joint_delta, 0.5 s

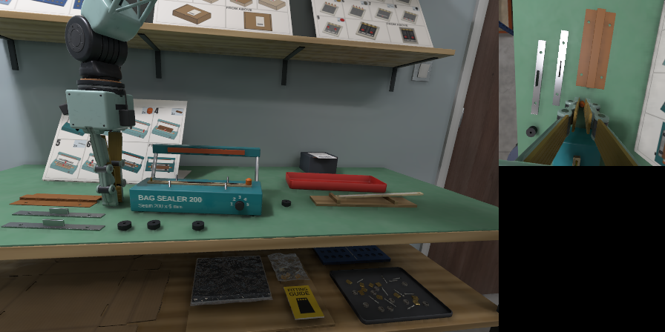R joints 32 49 83 0 48 -24, 793 -477 26, 0 0 -100, -13 -99 0, 14. Torso joints 25. Base. Camera 540 101 237, -14 -96 -23, -99 13 4

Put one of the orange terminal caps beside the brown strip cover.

R500500501500498500512 B500500500
